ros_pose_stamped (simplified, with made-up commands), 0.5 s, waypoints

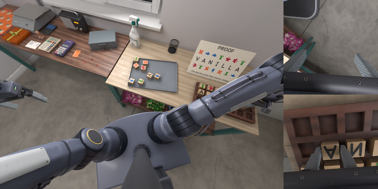R 72 -732 39, 0 0 -100, 59 81 0, 42. L 289 411 295, 0 0 -100, 0 100 0, 110. Base. Head -14 66. Camera 28 -16 709, 40 -10 -91, -25 -97 0
right_pose: {position: {x: 0.0718, y: -0.7324, z: 0.0390}, orientation: {x: -0.310, y: -0.951, z: -0.001, w: 0.001}}
right_gripper: {position: 0.0421}
left_pose: {position: {x: 0.2886, y: 0.4109, z: 0.2948}, orientation: {x: 0.000, y: -1.000, z: 0.001, w: 0.001}}
left_gripper: {position: 0.1100}
base: {forward: 0.0000, left: 0.0000, turn_left: 0.000}
head: {pan: -0.251, tilt: 1.150}

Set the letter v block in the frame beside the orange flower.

right_pose: {position: {x: 0.0899, y: -0.7085, z: 0.0789}, orientation: {x: -0.340, y: -0.940, z: -0.001, w: 0.001}}
right_gripper: {position: 0.0491}
left_pose: {position: {x: 0.2885, y: 0.4109, z: 0.2949}, orientation: {x: 0.000, y: -1.000, z: 0.001, w: 0.000}}
